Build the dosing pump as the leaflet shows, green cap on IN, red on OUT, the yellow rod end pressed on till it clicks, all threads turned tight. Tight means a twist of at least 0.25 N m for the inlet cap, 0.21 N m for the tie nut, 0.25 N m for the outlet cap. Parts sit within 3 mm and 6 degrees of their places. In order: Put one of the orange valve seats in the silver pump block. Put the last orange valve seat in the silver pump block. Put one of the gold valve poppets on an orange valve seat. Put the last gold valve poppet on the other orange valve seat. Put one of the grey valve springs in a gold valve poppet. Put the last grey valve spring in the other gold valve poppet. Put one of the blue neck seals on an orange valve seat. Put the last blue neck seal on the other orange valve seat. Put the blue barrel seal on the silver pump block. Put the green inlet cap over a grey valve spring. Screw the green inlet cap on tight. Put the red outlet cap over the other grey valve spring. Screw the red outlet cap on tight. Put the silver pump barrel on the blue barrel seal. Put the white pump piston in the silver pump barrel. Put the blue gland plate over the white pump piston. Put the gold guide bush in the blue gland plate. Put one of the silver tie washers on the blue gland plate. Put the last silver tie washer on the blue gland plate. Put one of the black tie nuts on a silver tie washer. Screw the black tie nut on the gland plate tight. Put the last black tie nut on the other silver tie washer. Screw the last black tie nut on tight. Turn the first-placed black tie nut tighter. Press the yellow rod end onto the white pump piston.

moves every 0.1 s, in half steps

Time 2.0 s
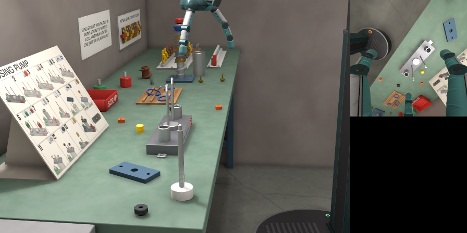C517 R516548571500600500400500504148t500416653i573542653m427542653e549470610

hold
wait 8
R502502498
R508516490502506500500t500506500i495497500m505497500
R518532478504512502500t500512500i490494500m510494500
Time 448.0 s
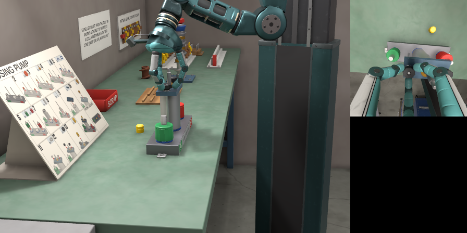C517 R493575574500600500557500582028t500480651i519511652m478513652e566537588

Ri505503500m498501500
Ri505503501m500500501
Ri502501501
R498500501500492500500
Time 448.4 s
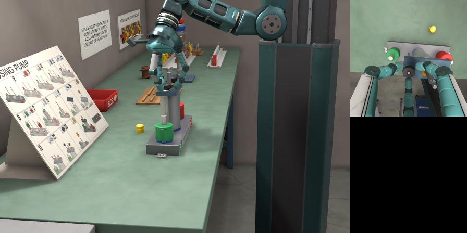C517 R493575574500600500557500582037t500474652i523514652m476514653e566537588

R500500500500476500500
R500500500500462500500
R500500500500452500500
R500500500500446500500
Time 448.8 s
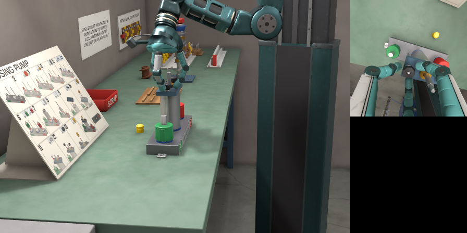C517 R493575574500600501535499594037t500473652i523513653m477513653e562536588

R500500500500444500500
R500500500499448498500
R503500501499456498500
R503500501500470500500
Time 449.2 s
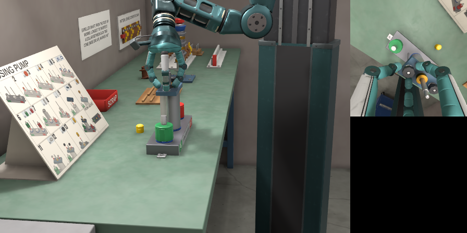C517 R493575574500600500497500600037t500473652i523513653m477513653e556535589

R500500500
hold
hold
Rt500502501i497498500m503498500
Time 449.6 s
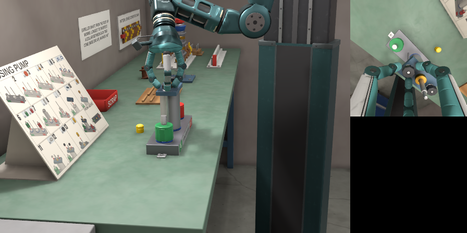C517 R493575574500600500491500600036t500474652i523513653m477513653e555535589

Rt500504501i495497500m505497500
hold
Rt500506500i495497500m505497500
Rt500506500i495497500m505497500
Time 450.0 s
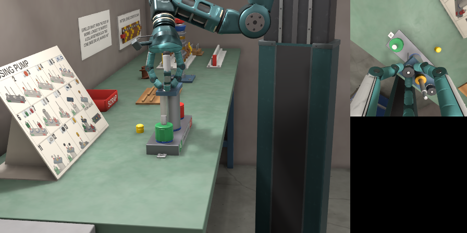C517 R493575574500600500491500600026t500479653i519511653m481511653e555535589

Rt500506499i499500499m501500499
Rt500510495i486492493m513492493
Rt500520489i474485483m526485483
R500500500500502500500t500527483i466480474m534480474
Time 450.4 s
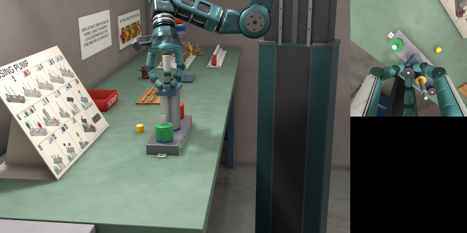C517 R493575574500600500492500600022t500481652i517510652m483510652e555535589

R502498499500518500500t500526484i467481475m533481475
R502498499500536500500
R502498499500546500500i468482476
R502498499500548500500
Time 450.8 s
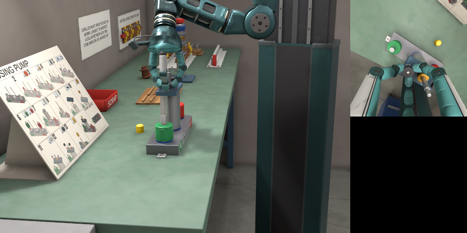C517 R493575574500600500517499599021t500480652i516509652m484509652e559536589

R499498498500548500500i469482477m531482477
R499498498500550500500
R498498496501550502500
R498498496501548502500
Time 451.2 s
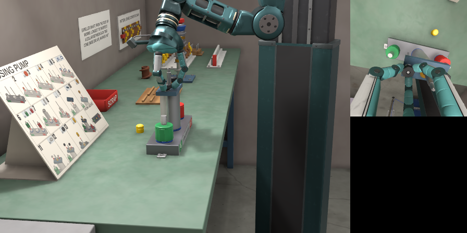C517 R494575574501600501549499587022t500480652i516510652m484509652e564537588

R497498499501532502500
R498498501
hold
hold
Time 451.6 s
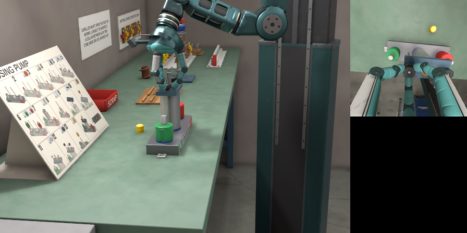C517 R494575574500600501556499583021t500482651i518510652m484509652e566537588

Rt500519490i474484483m524486484
Rt500507497i490494496m509495496
Rt500499500i500500501m499500500
Rt500499500i501500500
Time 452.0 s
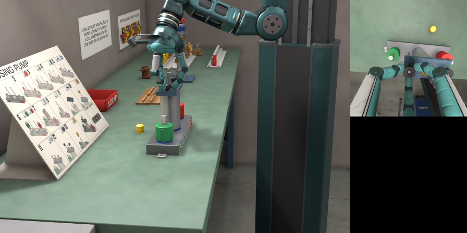C517 R493575574500600501557499582025t500480652i519511653m483510652e566537588

Rt500499499i501501499m499501499
Rt500499499i502501499m499501499
Rt500496500i504502500m496502500
Rt500495500m495503500
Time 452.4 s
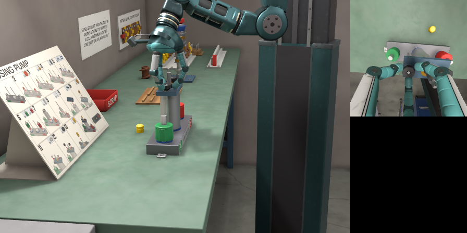C517 R493575574500600501557499582031t500476652i522513653m480512652e566537588

Rt500495501
Rt500498501
Rm499500501
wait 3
R500482500
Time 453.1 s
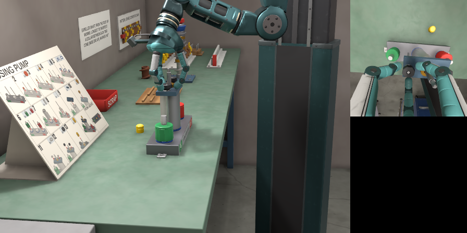C517 R493575574500600501557499582037t500473653i523513653m476514653e567537588

R498466501500502500500
R489458504500508500500
R475464509499512498500
R455484518500518500500
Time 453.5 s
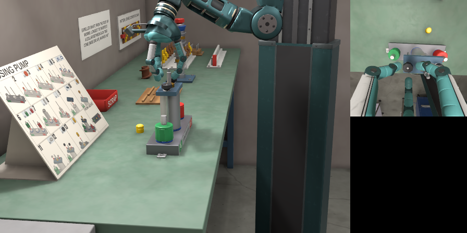C517 R491567575500600501561499579037t500473653i523513653m477514653e562536588

R436508528500522500500
R426532536498526501500
R423550542497528504500
R433562548498528505500
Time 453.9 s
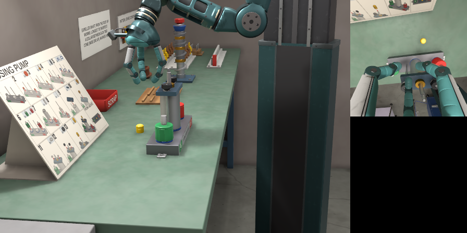C517 R476573582500600499575500566037t500473653i523513653m477514653e552534589

R446570552498528505500
R471578559499530503500
R492582561499530503500
R509586554501528502500
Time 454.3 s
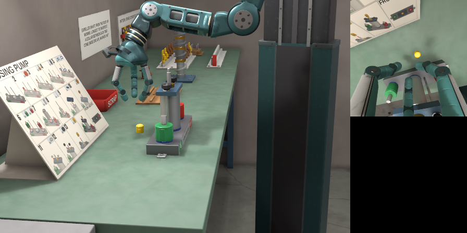C517 R468589595498600498587502548037t500473653i523513653m477514653e550534592

R517584543504526498500
R514566526504520498500
R508546511504512498500
R504526503
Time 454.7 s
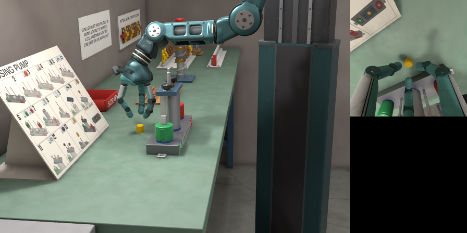C517 R471604601500600500594500535037t500473653i523513653m477514653e551534593

hold
hold
hold
R502512499
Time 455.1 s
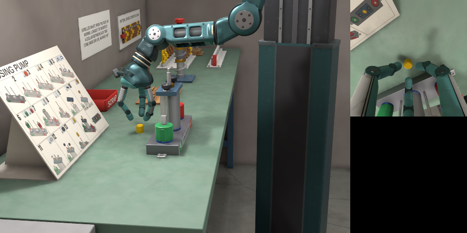C517 R471605601500600501594500535037t500473653i523513653m477514653e550534593

R501524497
R499534498
R500536500
R502530499
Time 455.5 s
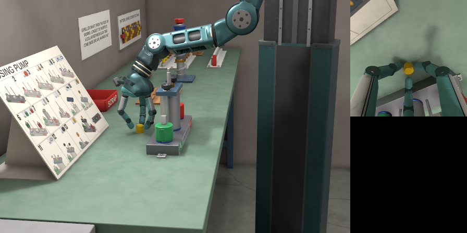C517 R471612601500600501594499535037t500473653i523513653m477514653e549533593

R500520500
R500510500
hold
hold
R500500500t500503500i497498500m503498500
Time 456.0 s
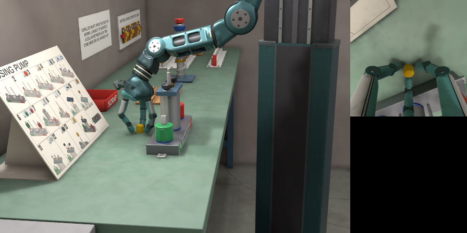C517 R471614601500600501594500535037t500473653i523513653m477513653e548533593

Rt500505500i495497500m505497500
Rt500505500m505497500
Rt500505500i495497500m505497500
Rt500505500i495497500m505497500
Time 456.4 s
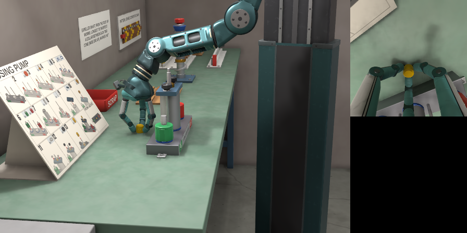C517 R471614601500600501594500535024t500480653i518510653m482510653e548533593

Rt500505500i495497500m505497500
Rt500503500i494497500m506497500
Rt500504498i494497497m505497497
Rt500509495i488493493m511493493
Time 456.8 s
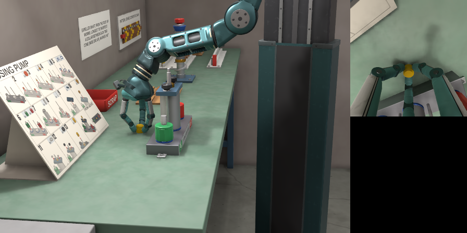C517 R471614601500600501594500535020t500481653i516509654m484509653e548533593

Rt500513493i483490489m517490489
R500498500t500513494
R500484500
R500466500500498500500
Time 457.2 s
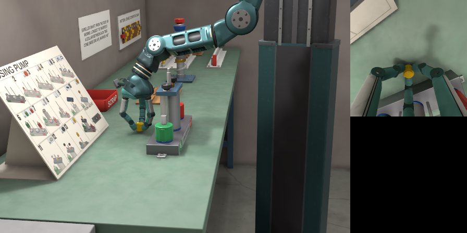C517 R471612601500600501594500535018t500482652i515508653m485509652e548533593

R499442498498492501500
R500424496497486499500
R497410490497480499500
R494404485496478500500
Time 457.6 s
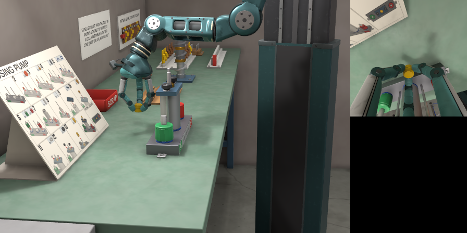C517 R470595599499600499589501545018t500482652i515508653m485509652e551534593

R495402482497478499500
R501402481500478500500
R515406478500478500500
R533412477499478498500
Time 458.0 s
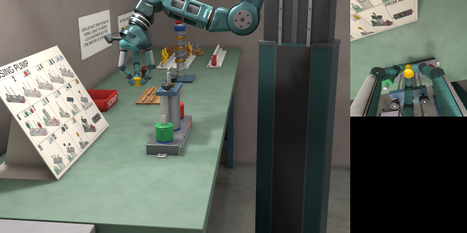C517 R472574595499600498580502560018t500482652i515508653m485509652e549533593

R554424473499478498500
R567434468501480497500
R573444467504480498500
R573454467504480498500
